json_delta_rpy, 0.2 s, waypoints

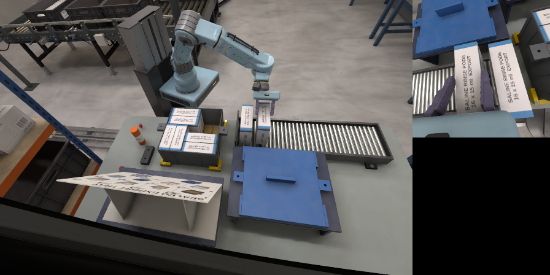R 613 -206 196, 27 -73 -62, -93 -36 2, 48. Base. Camera 773 -769 813, -38 46 -80, 85 51 -12

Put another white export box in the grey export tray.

{"arm": {"position": {"x": -8.2, "y": -3.1, "z": 81.9}, "rotation": {"roll": 0.0, "pitch": -0.2, "yaw": -0.4}, "grip": 0.55}, "base": {"forward": -0.3, "left": 0.6, "turn_left": 0.0}}
